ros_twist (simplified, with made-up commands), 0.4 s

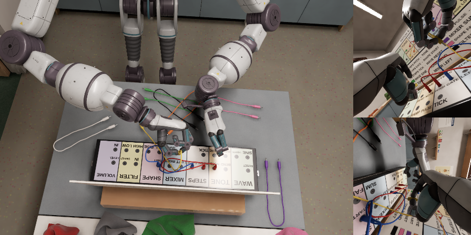R 694 177 175, 73 32 -61, -36 93 7, 0, tips 24 43 134, 27 68 136, 8 56 78. L 669 322 132, 70 32 -63, -65 -6 -75, 7, tips 24 -39 133, 26 -78 136, 9 -55 93. Base. Camera 1039 150 1194, -43 1 -90, -4 100 3

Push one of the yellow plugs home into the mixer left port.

right_twist: {linear: {x: 0.027, y: 0.024, z: -0.130}, angular: {x: 0.04, y: -0.10, z: 0.03}}
right_gripper: {position: 0.000}
right_thumb: {thumb_x: 0.000, thumb_y: 0.000, thumb_z: 0.000}
right_index: {index_x: 0.000, index_y: 0.000, index_z: 0.000}
right_middle: {middle_x: 0.000, middle_y: 0.000, middle_z: 0.000}
left_twist: {linear: {x: 0.000, y: 0.000, z: 0.000}, angular: {x: 0.00, y: 0.00, z: 0.00}}
left_gripper: {position: 0.007}
left_thumb: {thumb_x: 0.000, thumb_y: 0.000, thumb_z: 0.000}
left_index: {index_x: 0.000, index_y: 0.000, index_z: 0.000}
left_middle: {middle_x: 0.000, middle_y: 0.000, middle_z: 0.000}
cmd_vel: {linear: {x: 0.000, y: 0.000}, angular: {z: 0.000}}
